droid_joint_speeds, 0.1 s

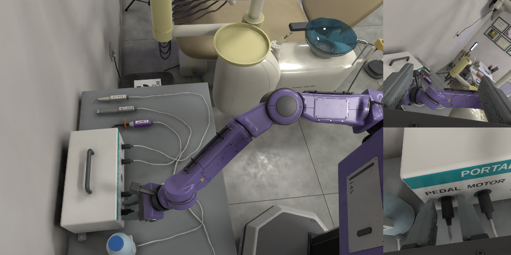R joints 97 -5 61 56 55 43 55, 708 103 62, 71 25 -66, 33 -94 0, 32. L joints 147 96 61 123 125 40 -14, 487 250 410, 65 -76 -7, -66 -61 44, 94. Torso joints 710. Camera 501 264 931, 9 -48 -87, -97 -22 2

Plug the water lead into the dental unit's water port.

[0.31, 0.32, -0.05, 0.77, -0.33, 0.16, 0.47, 0.66, 0.00, 0.00, 0.01, 0.01, -0.02, 0.00, 0.02, 0.00, 0.000]
